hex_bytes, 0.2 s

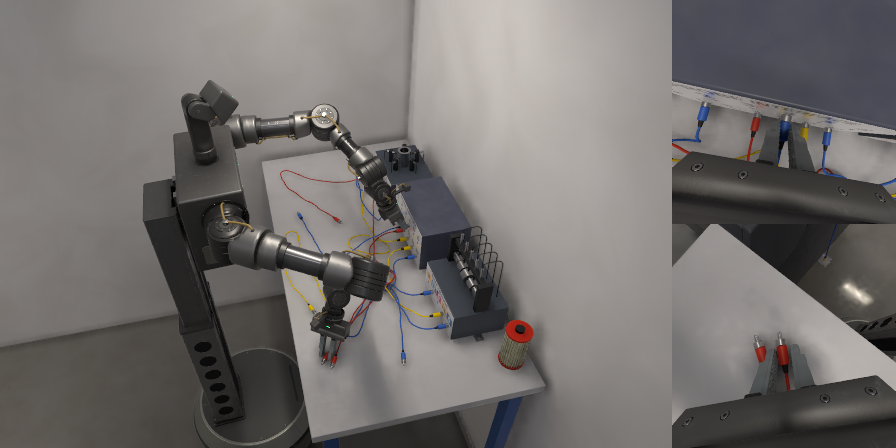R -92 1396 940, -19 89 -41, -91 0 42, 20. L 186 1297 1413, 46 88 10, 20 0 -98, 13. Base. Camera 1413, -3 67 74, 100 4 0

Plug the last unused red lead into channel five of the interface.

800800800800800800FFF800800800800800800FFE800800800
